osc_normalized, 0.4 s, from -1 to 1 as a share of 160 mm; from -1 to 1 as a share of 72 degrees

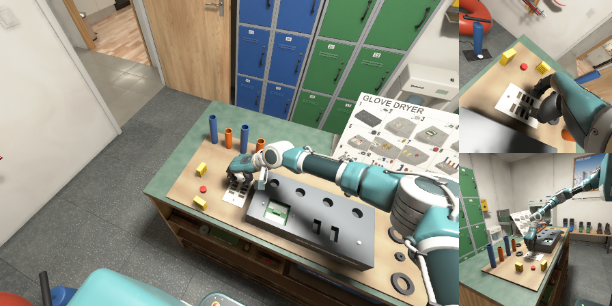R 489 149 75, -1 0 -100, 1 100 0, 23, tips 15 28 124, 23 66 126, 6 66 125, -10 40 66, -21 39 60. Base. Camera 124 29 731, 56 25 -79, 40 -92 0

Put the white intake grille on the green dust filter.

[-0.001, 0.001, -0.030, 0.000, 0.000, 0.000, 0.51, 0.000, 0.000, 0.000, 0.000, 0.000, 0.000, 0.000, 0.000, 0.000, 0.000, 0.000, 0.000, 0.000, 0.000, 0.000, 0.000, 0.000, 0.000]
